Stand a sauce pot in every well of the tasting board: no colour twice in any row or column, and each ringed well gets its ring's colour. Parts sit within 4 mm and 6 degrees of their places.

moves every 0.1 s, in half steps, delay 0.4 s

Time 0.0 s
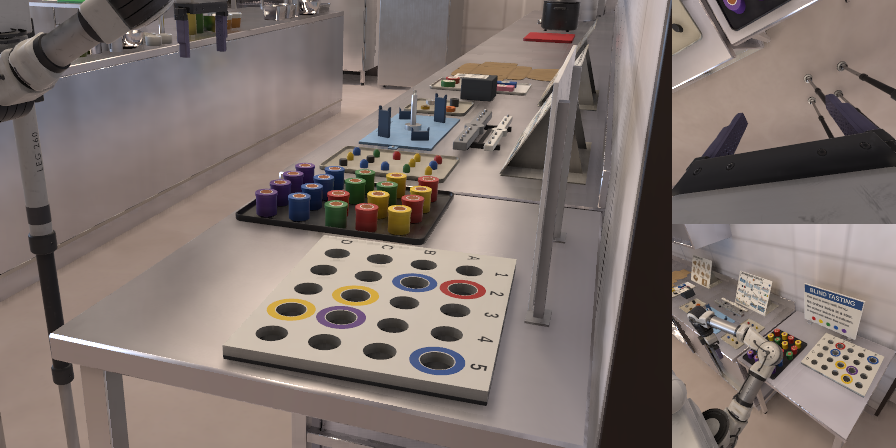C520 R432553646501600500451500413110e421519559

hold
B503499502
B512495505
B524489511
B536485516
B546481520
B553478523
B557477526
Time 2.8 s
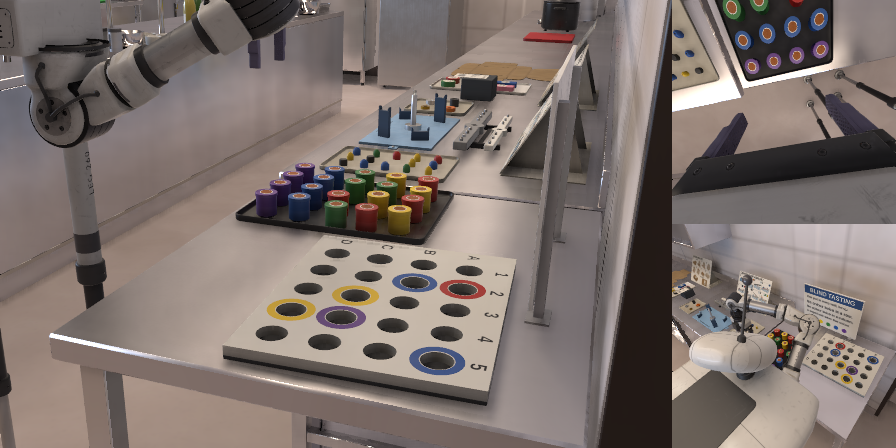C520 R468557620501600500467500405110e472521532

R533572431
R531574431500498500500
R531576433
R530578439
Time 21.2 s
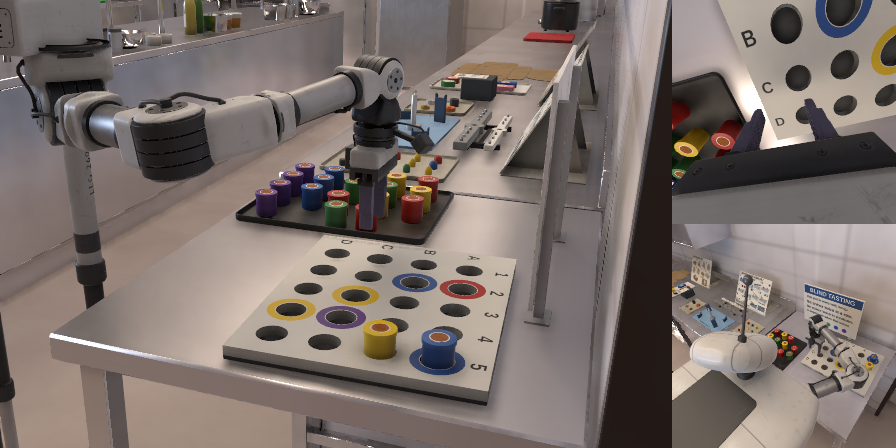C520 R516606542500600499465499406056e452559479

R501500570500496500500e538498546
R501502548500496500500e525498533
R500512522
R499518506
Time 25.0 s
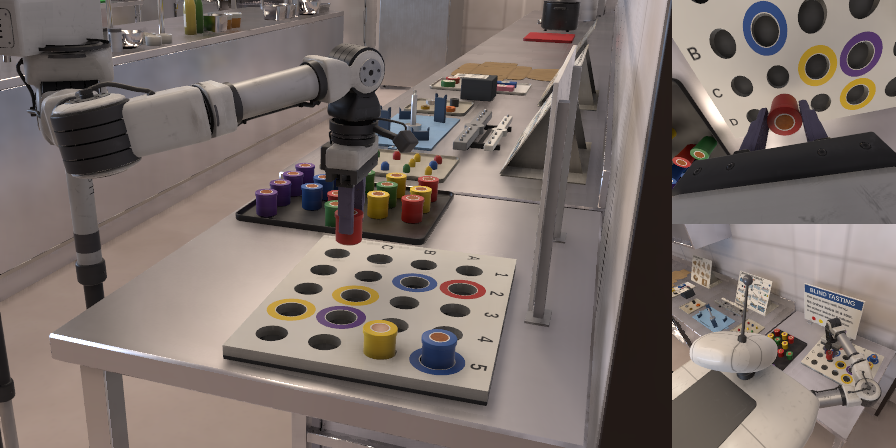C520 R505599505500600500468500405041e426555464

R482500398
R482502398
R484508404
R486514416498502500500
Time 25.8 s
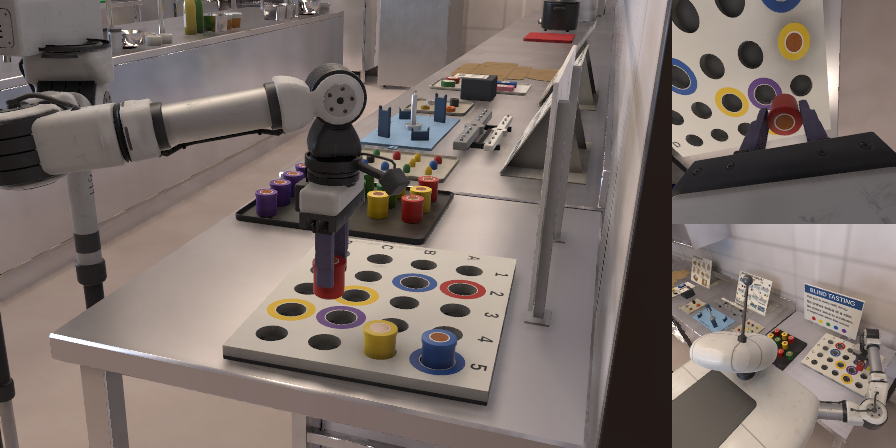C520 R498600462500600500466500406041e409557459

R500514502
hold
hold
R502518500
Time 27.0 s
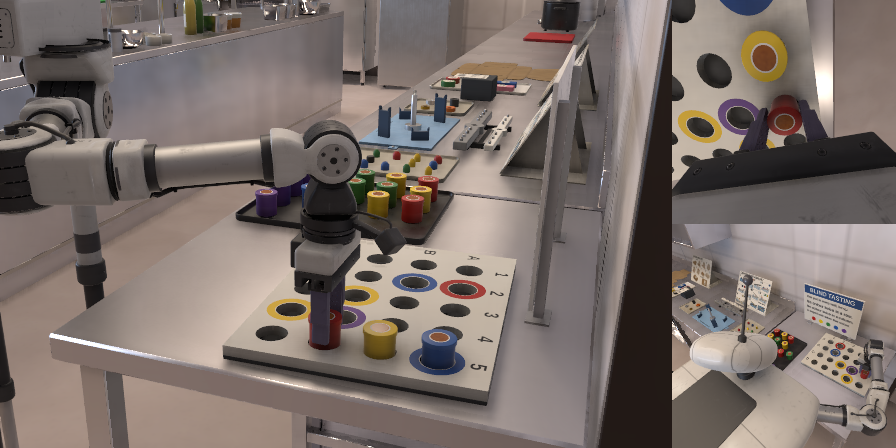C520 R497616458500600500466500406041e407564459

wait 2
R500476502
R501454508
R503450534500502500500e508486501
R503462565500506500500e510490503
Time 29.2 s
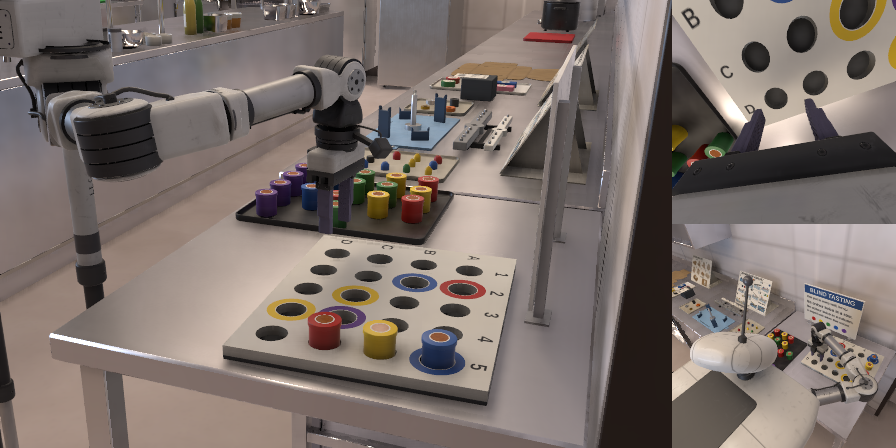C520 R501605534500600500453500412056e439556469

R504500599502504500500
R505500589502506500500
R503500569500506500500
R501502546500504500500
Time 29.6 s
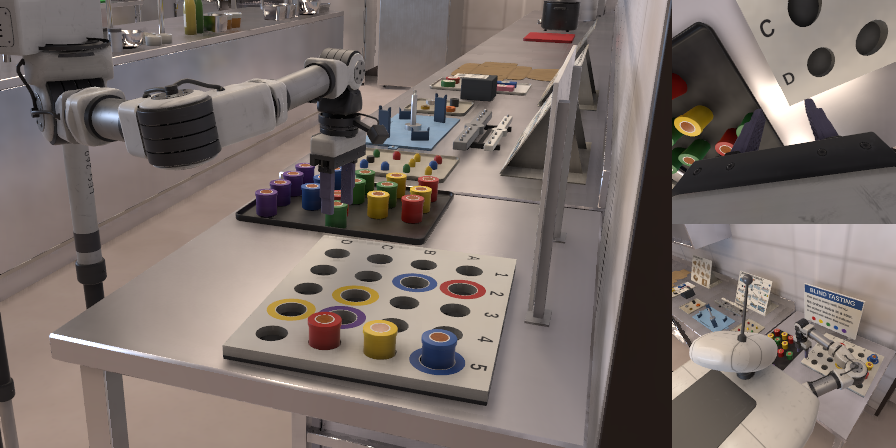C520 R502605557500600499450499414056e455555481

R502512524
R501520508
R500514500
hold
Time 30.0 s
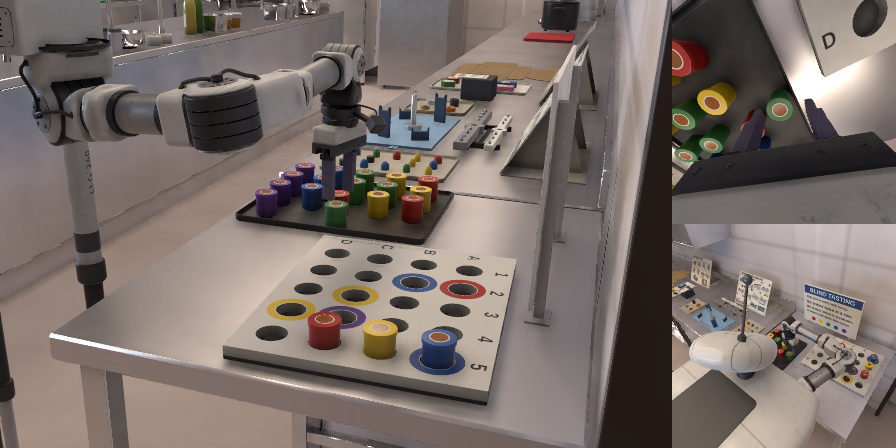C520 R502605573500600500446499416056e464553491

hold
hold
R498526500500502500500
R496550498500502500460
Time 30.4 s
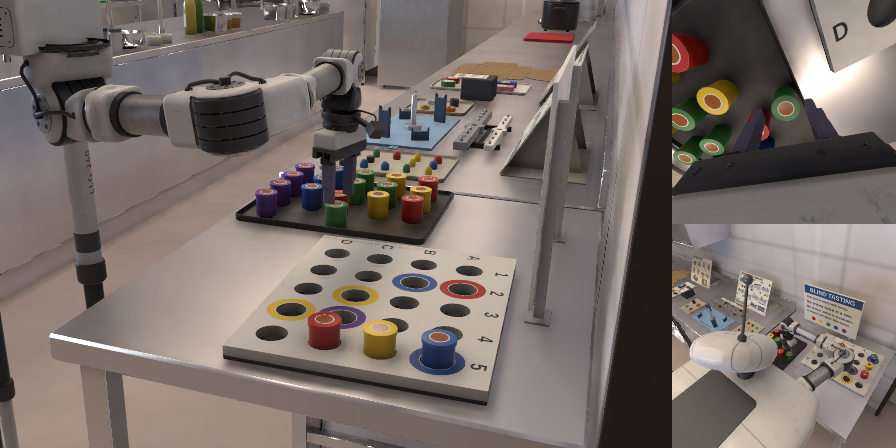C520 R503608574500600500446500416056e465555492

R498542498
R500522500
R500508500
hold
R500504500500500500490
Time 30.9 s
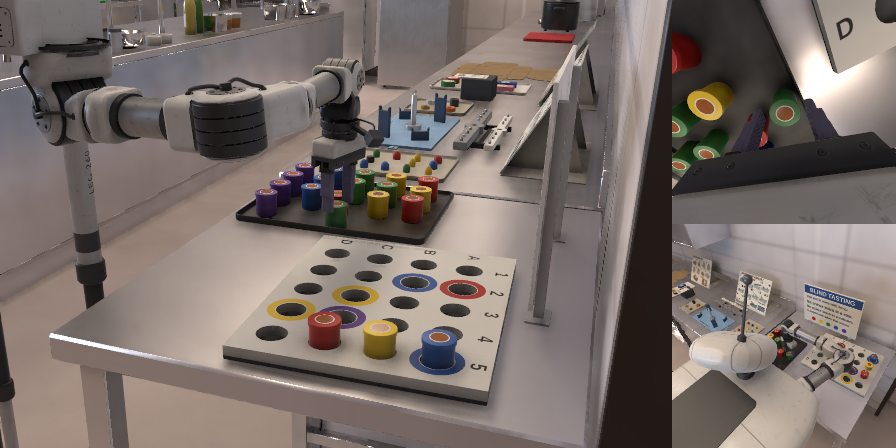C520 R502615573499600500445500416056e465558491

R500504500500500500490
R500500500500500500490
R500482500
R500460498
R499434492500496500500
R496424479500494500500
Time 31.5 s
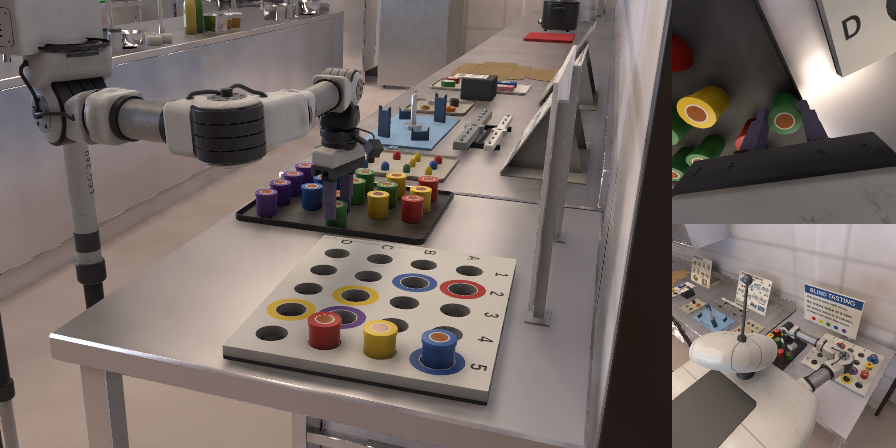C520 R502616573500600500445500416041e465559491

R490440445500494500500
R483466412500494500500
R479484393500494500500
R477494389500494500500e419516431
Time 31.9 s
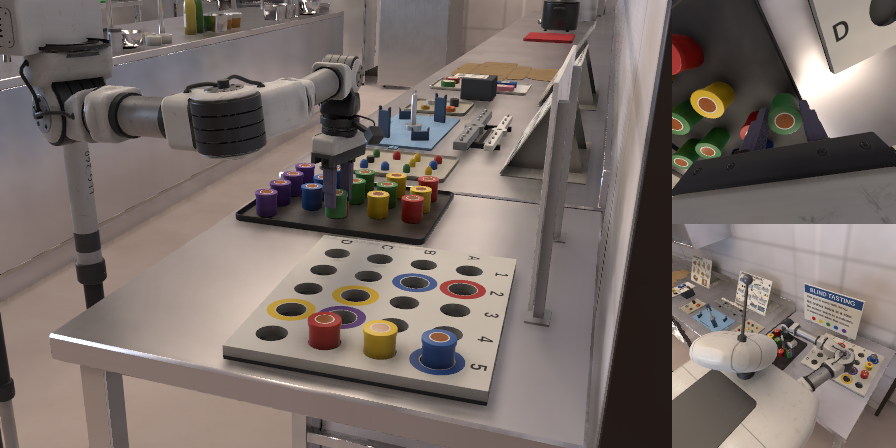C520 R502606572500600500447500415041e463552490

R477500391500494500500
R479502391500494500500
R479500389500494502500
R477500389498494502500
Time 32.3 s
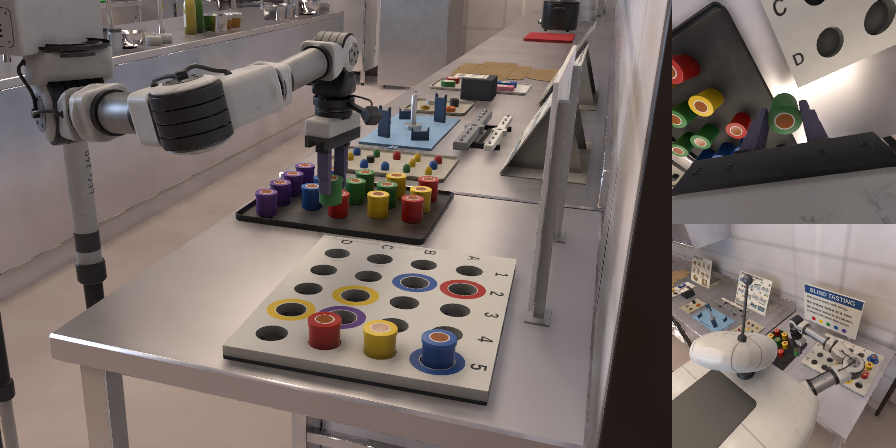C520 R498599553501600500451501413041e447553475

R479500391498494500500e409482467
R479500391500494500500e408478473
R479500389500494500500
R479500389500494500500
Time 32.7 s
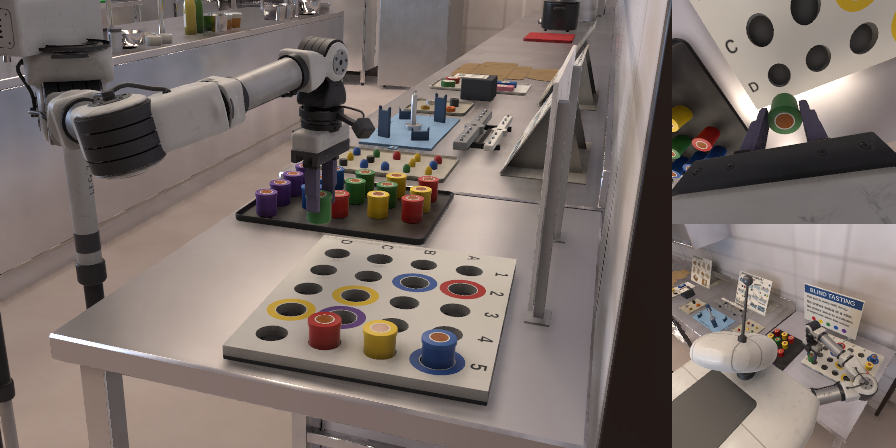C520 R493599529500600501455501411041e428556464

R479500389498494500500
R477500391498494500500
R477500391498494500500
R479502391500494500500
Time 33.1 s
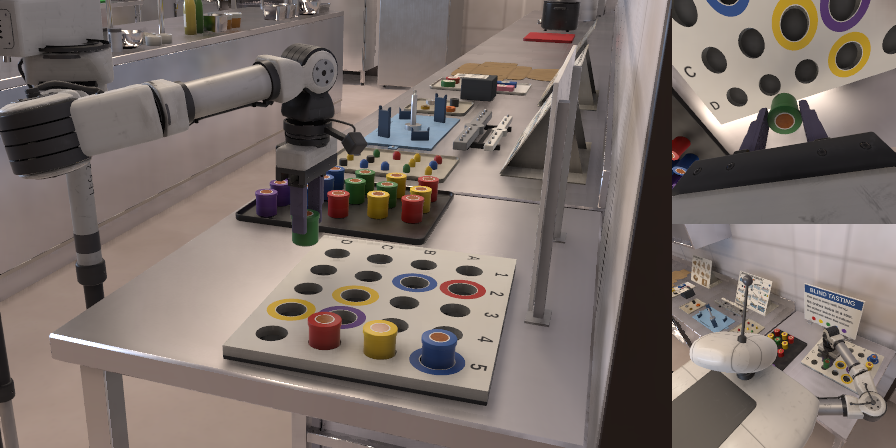C520 R489599505500600501459501409041e409555459

R480506397500494500500
R483514410498494500500
R488522438498494500500
R494528465498494500500
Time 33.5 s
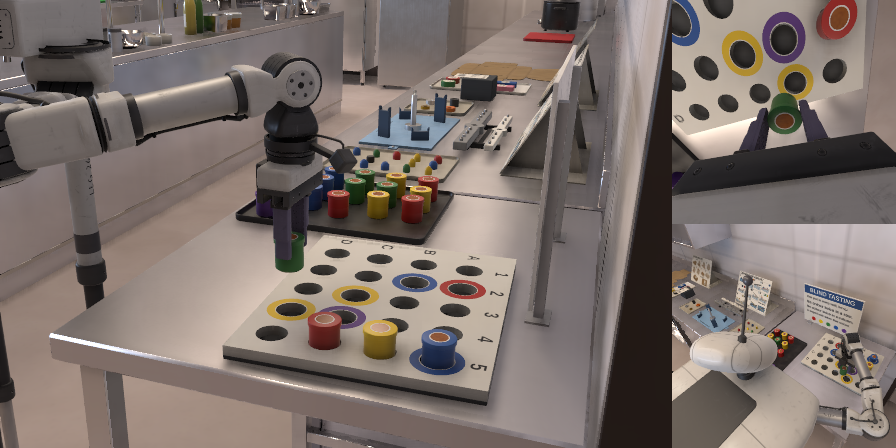C520 R484599481500600500464500407041e396557458

R497530486
R500528498
R500516502
hold
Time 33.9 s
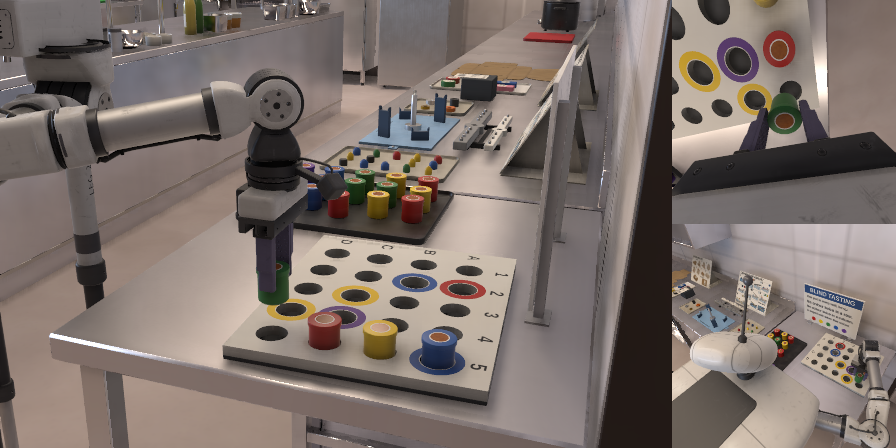C520 R480604464500600500469500405041e391560458

hold
hold
R500516498
R500532498
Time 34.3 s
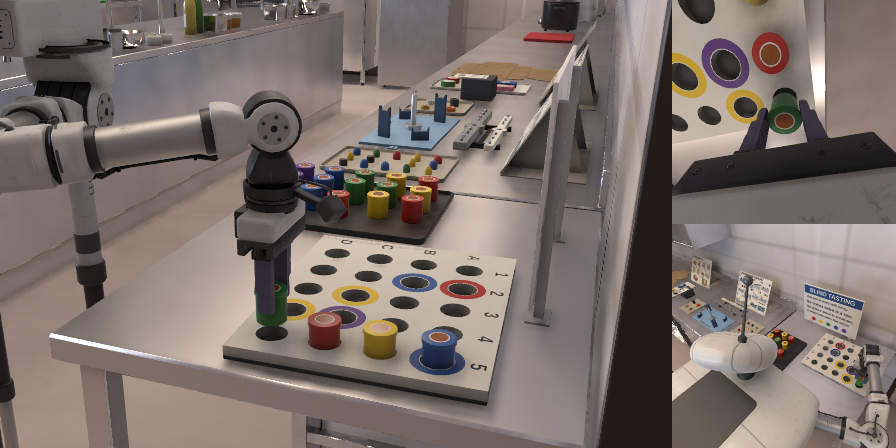C520 R480607464500600500469500405041e391562458

R500536500
R500534500500500500515
R500520500
R500506500
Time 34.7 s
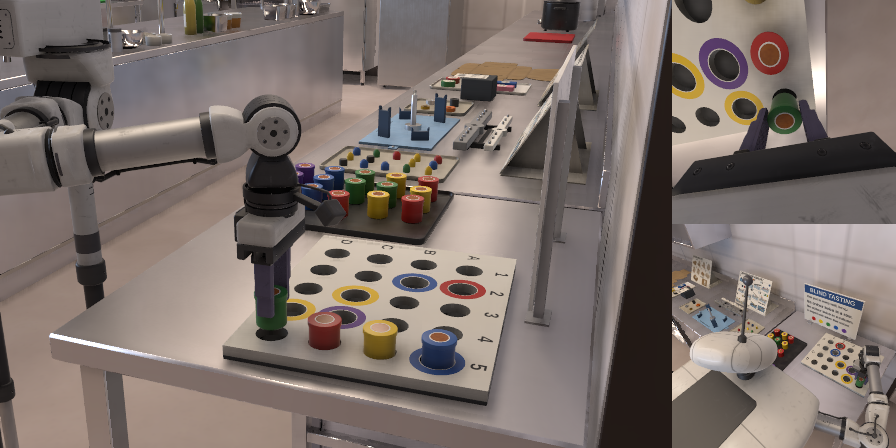C520 R480611463500600500469500405041e391563458

hold
hold
hold
hold
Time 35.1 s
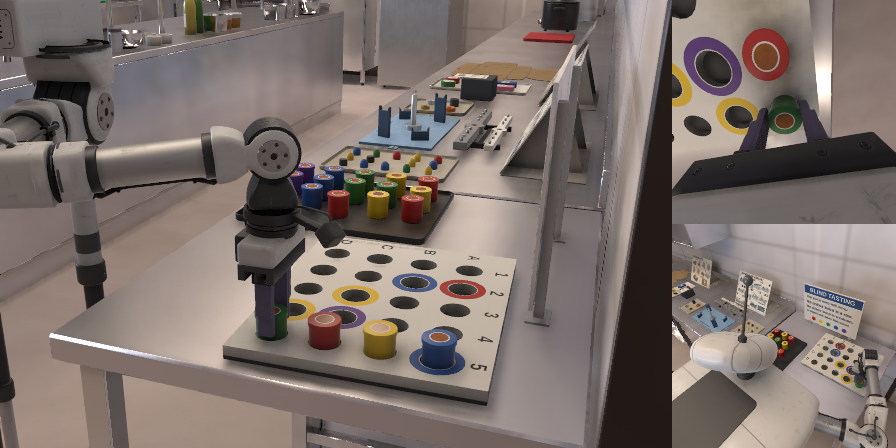C520 R480615463500600500469500405041e390566458

hold
R502476500
R503454508
R506450535
R514462564
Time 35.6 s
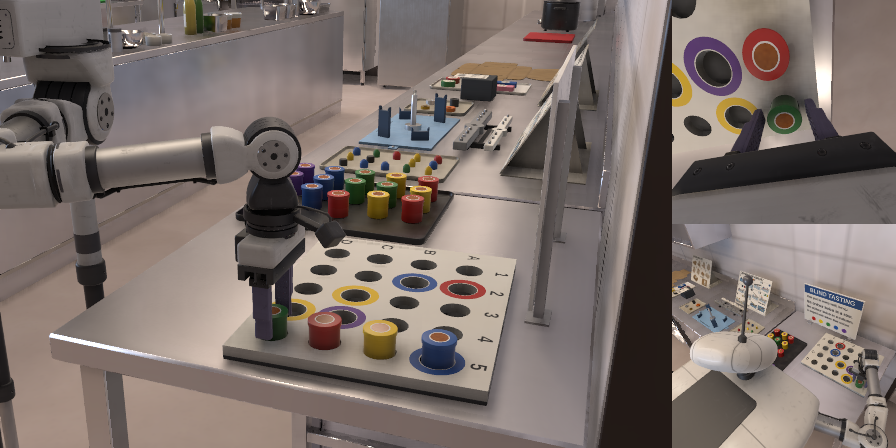C520 R480615463500600500469500405056e390566458

R519478586
R522492601
R521498605502500500500
R521500605e556504504
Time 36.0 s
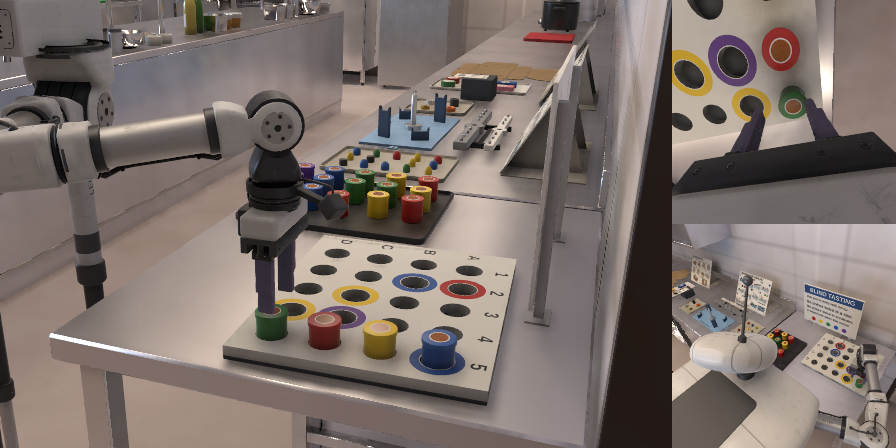C520 R482605473500600499469500405056e393561458

R522500603
R524500603
R523500605
R521500605
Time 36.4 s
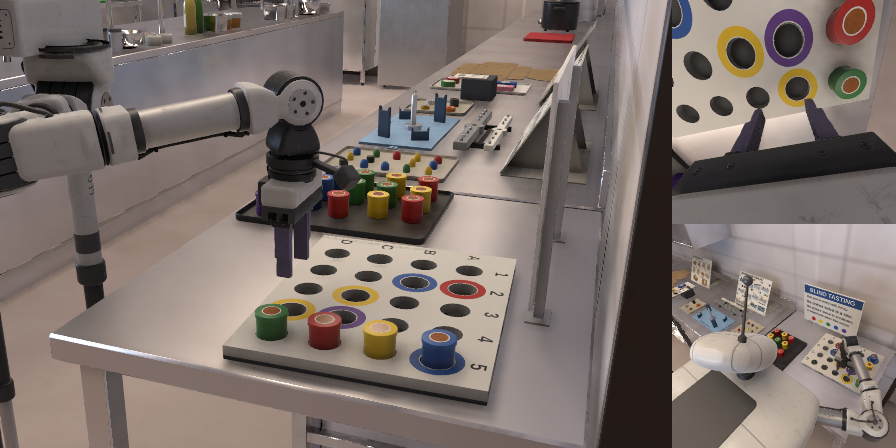C520 R487605493500600500469500405056e404559458

R522500603
R522500603
R521500605
R521500605
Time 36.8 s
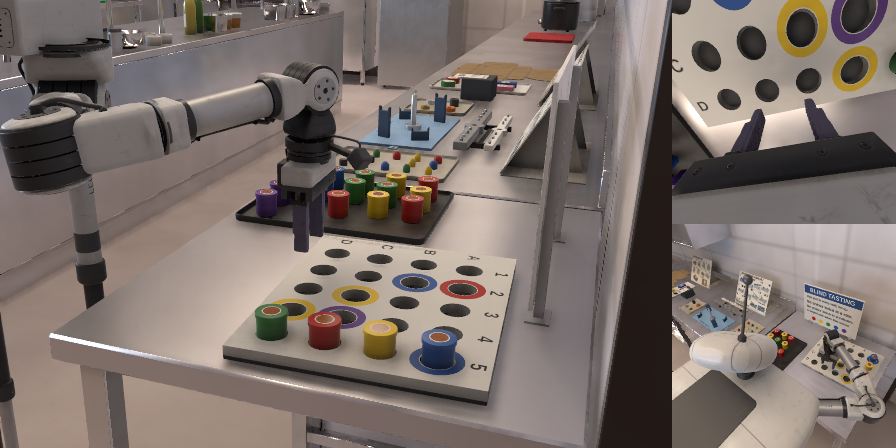C520 R492605518500600500469500405056e420558461

R524500603
R524498603
R522498603
R522500603
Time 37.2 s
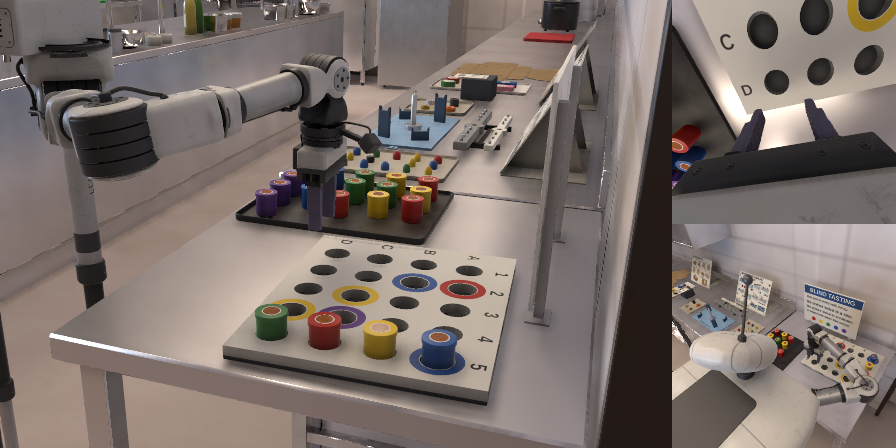C520 R496605538500600500469500405056e438555469

R521502605
R521500605
R524500603500500500500
R524500603
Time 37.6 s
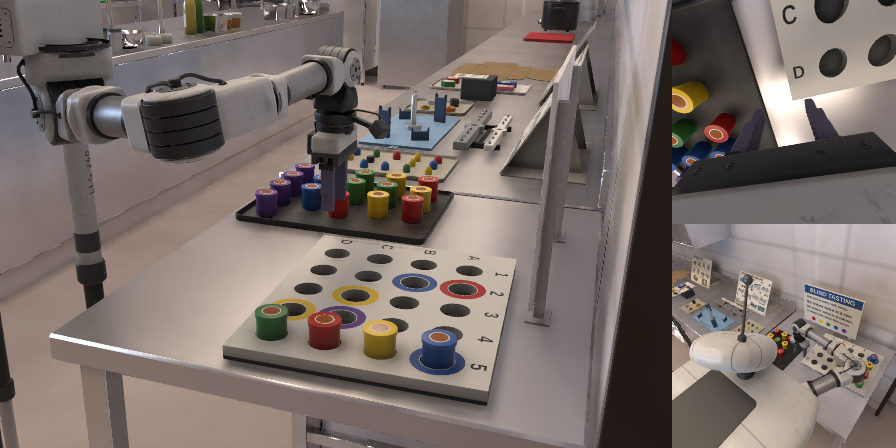C520 R501605561500600500469500405056e456553483

R522500603
R522500603
R520500597
R519500588
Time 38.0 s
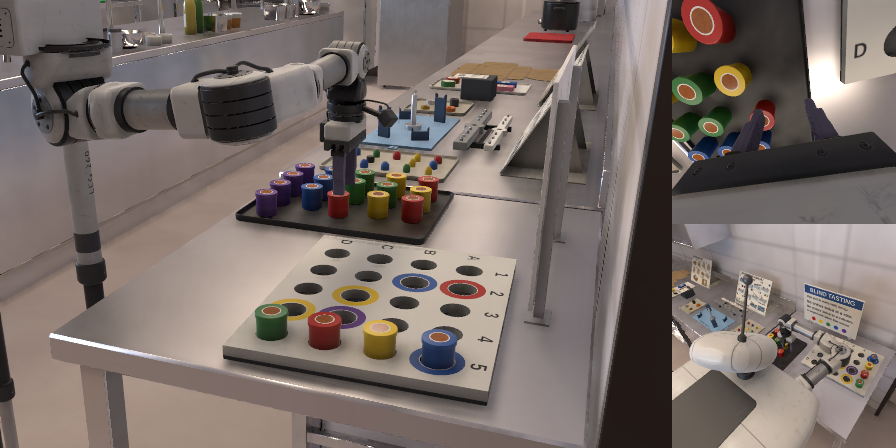C520 R506605584500600500469500405056e471552501

R515500568
R509502545
R506510523
R501520506500498500500
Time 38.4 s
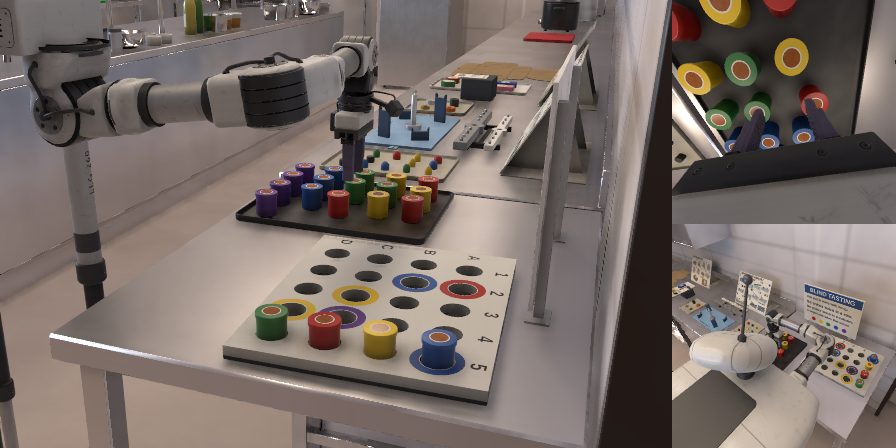C520 R511605607500600500469500405056e479551520

R500516500
hold
hold
hold
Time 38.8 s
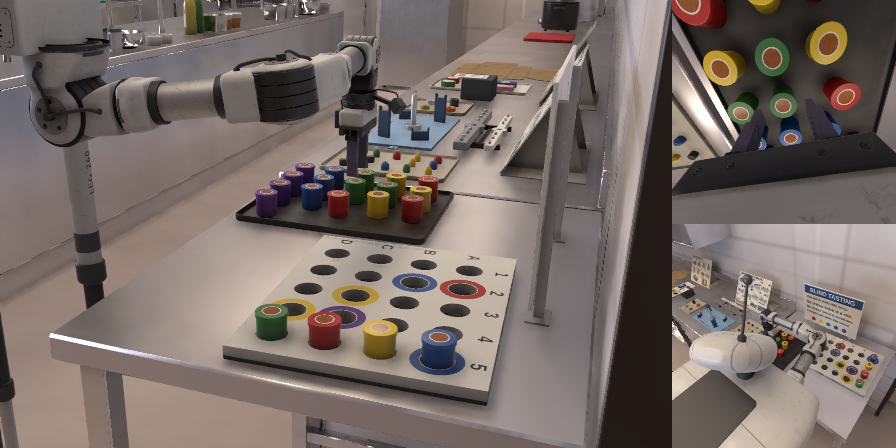C520 R512608611500600500469500405056e481552526

R500528502
R500552504500500500460
R500546502
R500524500
hold
